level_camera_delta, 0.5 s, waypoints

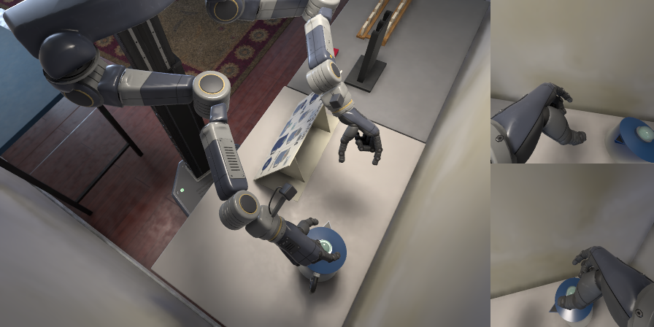R 112 741 176, 61 73 32, 46 0 -89, 50, tips 15 2 124, 15 91 125, 6 43 73, -10 40 64, -21 39 58. L 227 746 388, -9 77 -63, -99 0 15, 47, tips 15 -4 125, 15 -89 126, 6 -43 74, -10 -41 66, -21 -39 59. Base. Camera 1028, -9 88 46, 99 11 0

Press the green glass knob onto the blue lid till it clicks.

R490464502500500500501t500500500i500501500m500500500r500500501l500500501 L500500500500500500499t500500500i500499500m500500499r500500499l500500500 B500500500
